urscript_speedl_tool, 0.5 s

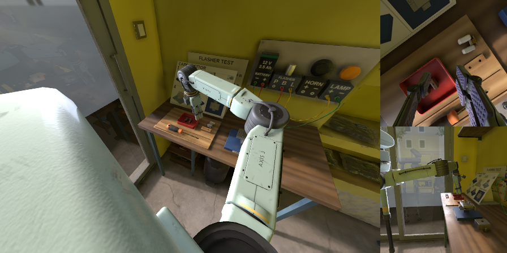R 38 458 588, 19 97 12, 46 2 -89, 46. Base. Camera 1352, 0 69 72, 100 0 0

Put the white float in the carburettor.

speedl(in_tool([0.101, 0.073, 0.037, -0.19, -0.36, 1.55]), a=5)
rq_move(156)
set_base([0.000, 0.000, 0.000])
